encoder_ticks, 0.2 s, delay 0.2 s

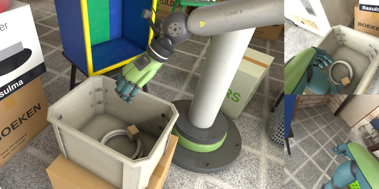R joints -29 31 35 113 51 -65 -16, 342 -497 827, 0 0 -100, 100 0 0, 96, tips 15 -12 123, 21 106 124, 4 106 125, -13 107 122, -28 104 102. L joints -26 32 1 94 16 -41 59, 333 412 625, 5 -31 -95, -72 -67 18, 60, tips 15 -9 124, 21 -84 126, 4 -84 125, -13 -85 121, -28 -87 109. Camera 244 903 1024, 9 -75 -65, -98 -19 8
1723,2406,2452,3339,2629,1309,1869,96,15,-12,123,21,106,124,4,106,125,-13,107,122,-28,104,102,1753,2410,2060,3120,2236,1585,2720,60,15,-9,124,21,-84,126,4,-84,125,-13,-85,121,-28,-87,109

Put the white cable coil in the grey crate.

done
